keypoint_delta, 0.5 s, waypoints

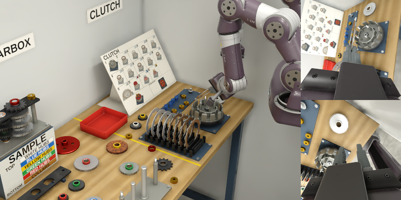R 368 841 1735, 0 100 1, 99 0 13, 30. L 252 792 1473, -19 55 81, 57 74 -36, 3. Base. Camera 1019, 0 50 87, 100 0 0

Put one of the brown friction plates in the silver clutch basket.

R501500500499501500499501500 L560630555427411521450409510 B500500500
